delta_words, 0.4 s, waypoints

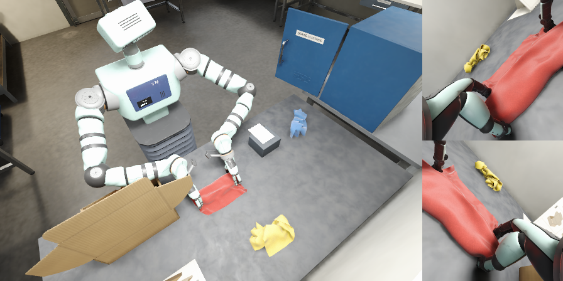R -135 912 368, 0 100 0, 54 0 -84, 51, tips 13 13 105, 17 76 107, 4 77 106. L 31 912 472, 0 100 -1, -54 1 84, 65, tips 13 -3 105, 17 -81 107, 3 -80 105. Base. Camera 925, -6 79 61, 100 7 0

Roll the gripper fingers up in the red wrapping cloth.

R right 1 down 2 away 1 tipaway 0 close 5t500500499i500497499m499494500 L down 1 tipaway 0 open 1t500502500i500499499m500501500 B500500500
